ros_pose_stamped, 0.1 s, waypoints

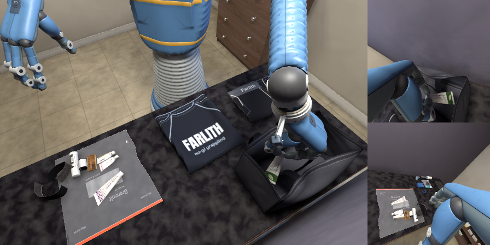R 788 -123 406, 0 0 -100, 100 0 0, 154, tips 26 -17 196, 37 167 199, 7 168 200, -22 168 194. L 804 684 204, -2 -21 -98, 13 -97 21, 3, tips 29 -54 176, 33 -95 179, 11 -72 101, -19 -69 90. Camera 1179 502 854, -52 -22 -83, -31 95 -6
right_pose: {position: {x: 0.7875, y: -0.1225, z: 0.4058}, orientation: {x: 0.707, y: 0.707, z: -0.001, w: 0.000}}
right_gripper: {position: 0.1536}
right_thumb: {thumb_x: 0.0263, thumb_y: -0.0173, thumb_z: 0.1964}
right_index: {index_x: 0.0371, index_y: 0.1670, index_z: 0.1985}
right_middle: {middle_x: 0.0070, middle_y: 0.1679, middle_z: 0.1996}
right_ring: {ring_x: -0.0221, ring_y: 0.1684, ring_z: 0.1937}
left_pose: {position: {x: 0.8041, y: 0.6843, z: 0.2038}, orientation: {x: 0.992, y: 0.065, z: -0.016, w: 0.106}}
left_gripper: {position: 0.0031}
left_thumb: {thumb_x: 0.0294, thumb_y: -0.0542, thumb_z: 0.1763}
left_index: {index_x: 0.0326, index_y: -0.0948, index_z: 0.1789}
left_middle: {middle_x: 0.0108, middle_y: -0.0718, middle_z: 0.1009}
left_ring: {ring_x: -0.0186, ring_y: -0.0687, ring_z: 0.0901}

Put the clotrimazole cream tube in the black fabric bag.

right_pose: {position: {x: 0.7871, y: -0.1229, z: 0.4059}, orientation: {x: 0.707, y: 0.707, z: 0.000, w: 0.000}}
left_pose: {position: {x: 0.8039, y: 0.6854, z: 0.1196}, orientation: {x: 0.993, y: 0.062, z: -0.009, w: 0.101}}
left_gripper: {position: 0.0000}
left_thumb: {thumb_x: 0.0303, thumb_y: -0.0625, thumb_z: 0.1730}
left_index: {index_x: 0.0338, index_y: -0.0862, index_z: 0.1748}
left_middle: {middle_x: 0.0108, middle_y: -0.0718, middle_z: 0.1012}
left_ring: {ring_x: -0.0185, ring_y: -0.0683, ring_z: 0.0907}
